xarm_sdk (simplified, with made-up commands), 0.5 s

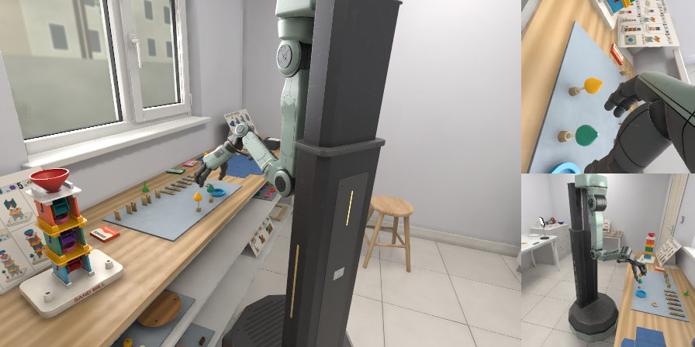R 463 129 119, 43 6 -90, -13 99 0, 89, tips 19 2 149, 31 110 150, 8 110 150, -13 49 80. Base. Camera -619 632 595, 76 -55 -35, -57 -82 4
arm.set_servo_cartesian([462.6, 129.3, 118.7, 179.7, 25.7, -172.6])
arm.set_gripper_position(654)
arm.move_thumb(19.2, 2.2, 148.6)
arm.move_index(30.6, 109.8, 149.6)
arm.move_middle(8.1, 110.0, 150.2)
arm.move_ring(-13.4, 48.5, 79.5)
base.move(0.0, 0.0, 0.0)

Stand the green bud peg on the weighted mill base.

arm.set_servo_cartesian([463.5, 130.0, 115.3, 179.8, 25.7, -172.7])
arm.set_gripper_position(490)
arm.move_thumb(19.3, 14.6, 148.6)
arm.move_index(30.6, 96.2, 149.6)
arm.move_middle(8.1, 97.8, 150.2)
arm.move_ring(-13.4, 48.8, 78.8)
base.move(0.3, 0.0, 0.0)
